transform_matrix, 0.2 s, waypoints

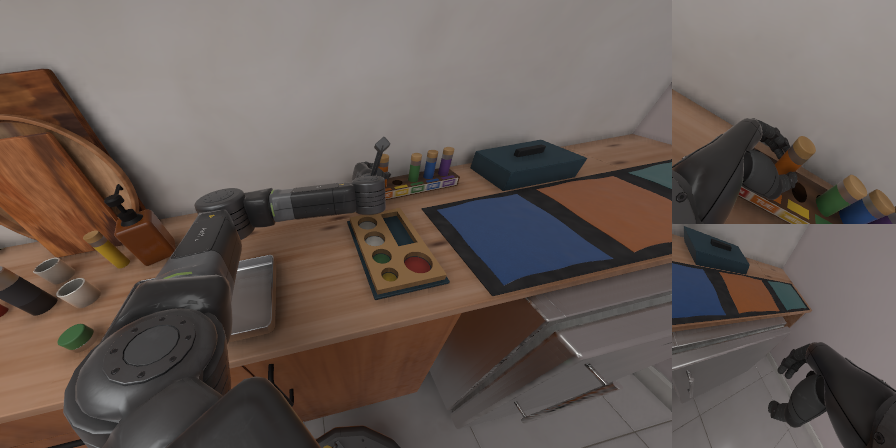R 470 -330 221, 0 0 -100, 100 -9 0, 42, tips 15 18 124, 23 75 126, 7 75 125, -10 40 66, -22 39 60. L 637 393 83, 92 -4 -39, -5 -100 -1, 24, tips 14 -26 124, 24 -65 125, 7 -66 125, -10 -43 56, -22 -41 51. Base. Head 43 36. Camera 123 60 416, 51 56 -65, 68 -73 -9
right matrix: 0.087 0.996 0.000 0.470 0.996 -0.087 0.004 -0.330 0.004 0.000 -1.000 0.221; gripper: 0.042; thumb: 0.015 0.018 0.124; index: 0.023 0.075 0.126; middle: 0.007 0.075 0.125; ring: -0.010 0.040 0.066; little: -0.022 0.039 0.060
left matrix: 0.393 -0.052 0.918 0.637 -0.034 -0.999 -0.042 0.393 0.919 -0.015 -0.394 0.083; gripper: 0.024; thumb: 0.014 -0.026 0.124; index: 0.024 -0.065 0.125; middle: 0.007 -0.066 0.125; ring: -0.010 -0.043 0.056; little: -0.022 -0.041 0.051
base: 0.000 0.000 0.000
head: 0.752 0.620

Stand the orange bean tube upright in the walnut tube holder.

right matrix: 0.088 0.996 0.000 0.470 0.996 -0.088 0.004 -0.330 0.004 0.000 -1.000 0.221; thumb: 0.015 0.018 0.125; little: -0.021 0.039 0.060
left matrix: 0.393 -0.052 0.918 0.636 -0.034 -0.999 -0.042 0.393 0.919 -0.015 -0.394 0.077; gripper: 0.009; thumb: 0.016 -0.043 0.120; index: 0.023 -0.056 0.122; middle: 0.006 -0.057 0.122; ring: -0.011 -0.042 0.056; little: -0.021 -0.041 0.052
head: 0.750 0.620
